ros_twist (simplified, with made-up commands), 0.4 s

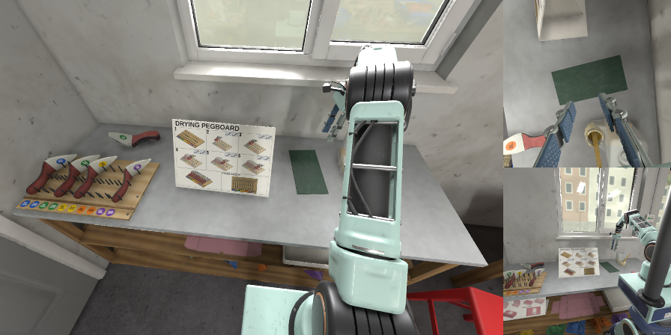R 667 -96 242, -2 15 -99, 99 14 0, 46. Base. Head 6 49. Camera -2 144 762, 66 7 -75, 10 -99 0

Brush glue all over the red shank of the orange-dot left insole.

twist: {linear: {x: 0.000, y: 0.000, z: 0.000}, angular: {x: 0.00, y: 0.00, z: 0.00}}
gripper: {position: 0.046}
cmd_vel: {linear: {x: 0.000, y: -0.102}, angular: {z: 0.000}}
head: {pan: 0.00, tilt: 0.00}
